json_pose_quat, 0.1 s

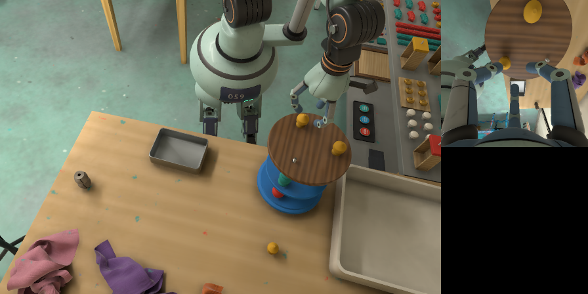R 378 96 345, 0 0 -100, 60 -80 0, 46, tips 0 -31 146, 27 16 146, -27 16 146. Base. Camera 828 -226 962, -51 12 -85, 13 99 6
{"arm": {"position": [0.378, 0.096, 0.345], "rotation": [0.001, -0.948, -0.319, -0.001], "gripper": 0.046, "thumb": [0.000, -0.031, 0.146], "index": [0.027, 0.016, 0.146], "middle": [-0.027, 0.016, 0.146]}, "base": [0.000, 0.000, 0.000]}

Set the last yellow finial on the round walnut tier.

{"arm": {"position": [0.428, 0.089, 0.352], "rotation": [-0.001, -0.872, -0.489, -0.001], "thumb": [0.000, -0.032, 0.146], "index": [0.027, 0.015, 0.146], "middle": [-0.026, 0.016, 0.146]}}
